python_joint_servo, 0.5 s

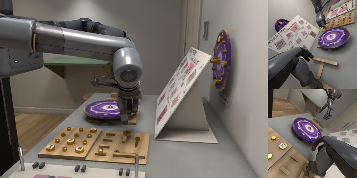R joints 75 59 -78 71 131 -70 -80, 619 -220 35, 0 0 -100, -13 99 0, 21, tips 17 21 107, 26 72 109, 6 44 75, -13 40 66. L joints 66 87 -69 115 -89 43 -173, 507 156 101, 0 0 -100, -80 60 0, 82, tips 17 3 124, 28 -96 124, 6 -96 125, -17 -96 121. Torso joints 625. Base. Camera 765 -876 313, -17 95 -25, 98 18 0
right.servo_j([1.315, 1.035, -1.366, 1.243, 2.295, -1.229, -1.403])
right.gripper.move(0.021)
right.move_thumb(0.017, 0.021, 0.107)
right.move_index(0.026, 0.072, 0.109)
right.move_middle(0.006, 0.044, 0.075)
right.move_ring(-0.013, 0.040, 0.066)
left.servo_j([1.158, 1.522, -1.212, 2.002, -1.562, 0.755, -3.014])
left.gripper.move(0.082)
left.move_thumb(0.017, 0.003, 0.124)
left.move_index(0.028, -0.096, 0.124)
left.move_middle(0.006, -0.096, 0.125)
left.move_ring(-0.017, -0.096, 0.121)
torso.move(0.625)
base.move(0.000, 0.000, 0.000)

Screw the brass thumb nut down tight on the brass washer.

right.servo_j([1.307, 0.850, -1.354, 0.907, 2.282, -1.451, -1.701])
right.move_thumb(0.017, 0.020, 0.107)
right.move_index(0.027, 0.072, 0.109)
left.servo_j([1.159, 1.521, -1.212, 2.001, -1.561, 0.756, -3.015])
left.move_thumb(0.017, 0.002, 0.124)
